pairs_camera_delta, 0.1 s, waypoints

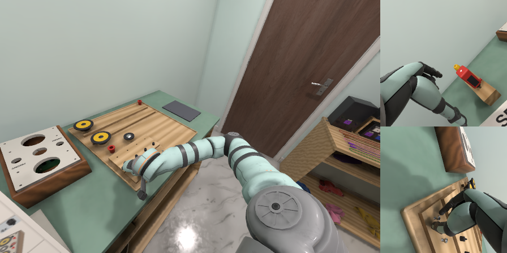R -211 181 526, -5 53 84, -94 -30 13, 9, tips 13 24 105, 13 55 105, 5 36 63. L -607 168 -24, -27 70 66, 77 57 -29, 61, tips 13 11 103, 13 -89 104, 5 -37 63. Base. Head -43 29. Camera 528, 16 -77 -62

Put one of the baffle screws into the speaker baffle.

R: position x=-1 y=-1 z=-1 grip=-9 thumb thumb_x=-1 thumb_y=+9 thumb_z=+0 index index_x=+0 index_y=-7 index_z=+0 middle middle_x=+0 middle_y=+0 middle_z=-1 | L: position x=-1 y=+1 z=+0 rotation rx=+0.5 ry=-0.1 rz=+0.4 grip=+1 thumb thumb_x=+0 thumb_y=+0 thumb_z=+0 index index_x=+1 index_y=+0 index_z=+0 middle middle_x=+0 middle_y=+0 middle_z=+1 | base forward=+0 left=+0 turn_left=-0.1 | head pan=+1.0 tilt=+0.0
